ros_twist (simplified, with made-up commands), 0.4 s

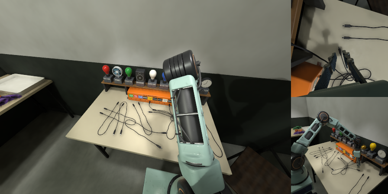R 584 -91 899, 9 -15 -98, -85 -53 0, 26. Base. Camera 1 151 1513, 72 14 -68, 19 -98 0

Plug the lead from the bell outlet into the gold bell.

twist: {linear: {x: -0.004, y: -0.003, z: -0.103}, angular: {x: 0.00, y: 0.00, z: 0.03}}
gripper: {position: 0.026}
cmd_vel: {linear: {x: 0.000, y: 0.000}, angular: {z: 0.000}}
